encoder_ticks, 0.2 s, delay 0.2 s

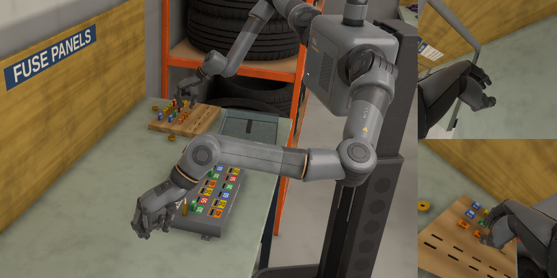R joints 61 102 -111 118 13 -35 113, 473 -454 85, 0 0 -100, 88 -47 0, 24, tips 17 26 124, 25 67 124, 6 67 124, -13 40 66. L joints 28 56 -22 85 43 -63 29, 667 436 168, -1 1 -100, -98 -17 1, 30, tips 17 -24 124, 26 -70 125, 6 -70 124, -13 -40 67. Torso joints 753. Base. Camera 739 1327 872, -18 -87 -46, -98 18 5
2740,3209,786,3390,2201,1649,3336,24,17,26,124,25,67,124,6,67,124,-13,40,66,2371,2684,1800,3012,2542,1328,2378,30,17,-24,124,26,-70,125,6,-70,124,-13,-40,67,753,0,0,2048

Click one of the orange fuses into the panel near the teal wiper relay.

2725,3192,788,3372,2181,1652,3362,24,16,26,123,26,67,124,6,66,124,-13,40,66,2372,2684,1799,3011,2541,1328,2378,31,17,-23,124,25,-71,125,6,-70,124,-13,-40,67,753,0,0,2048
